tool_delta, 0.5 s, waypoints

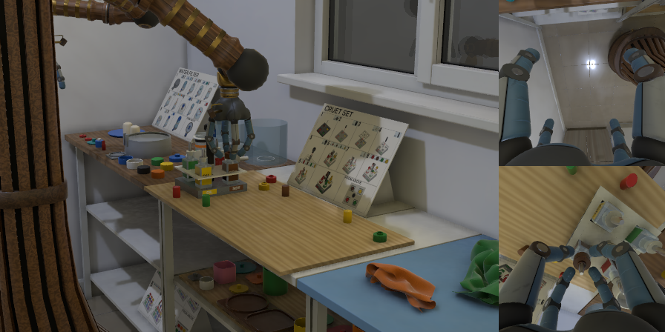R -62 560 2329, 0 100 0, -27 0 96, 47, tips 0 -33 179, 33 0 179, 0 33 179, -33 0 179. L -772 389 2687, 0 100 0, 94 0 -33, 195, tips 0 110 179, 110 0 179, 0 -110 179, -110 0 179. Base. Camera 698, 0 25 97, 100 0 0

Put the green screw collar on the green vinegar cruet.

R499497429500499499499t500500500i500499500m501500500r499500499 L500500500500500501500 B500500499
